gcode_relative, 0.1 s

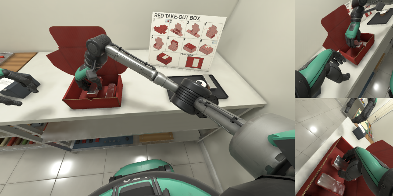R 495 165 76, 11 -4 -99, 11 99 -3, 34, tips 15 21 125, 21 71 125, 4 70 126, -12 70 122, -28 67 110. L 417 349 152, -3 -23 -97, -83 55 -11, 41, tips 14 -19 125, 21 -75 126, 4 -75 125, -12 -75 122, -28 -76 109. Base. Head -11 46. Camera 131 -15 430, 59 -13 -79, -18 -98 2

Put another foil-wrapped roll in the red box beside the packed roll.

T1 G91 G1 X0.3 Y-1.0 Z-11.6 A0.0 B0.0 C0.0 S19.4
T2 G91 G1 X0.0 Y0.0 Z0.0 A0.0 B0.0 C0.0 S40.6
